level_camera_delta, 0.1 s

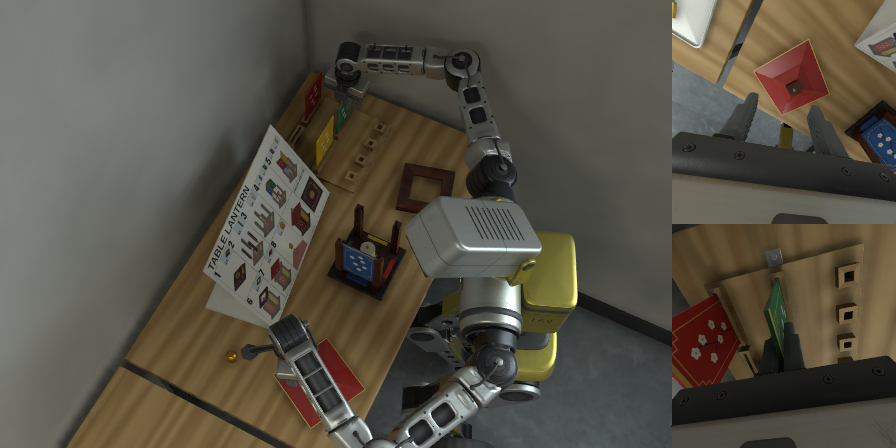R 7 1754 1274, -5 100 3, 89 5 -45, 2. L -106 1618 490, 0 100 0, 10 0 100, 60. Base. Camera 1856, -1 89 46, 100 1 0

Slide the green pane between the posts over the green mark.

R500500500500500500498 L500500500 B500500500
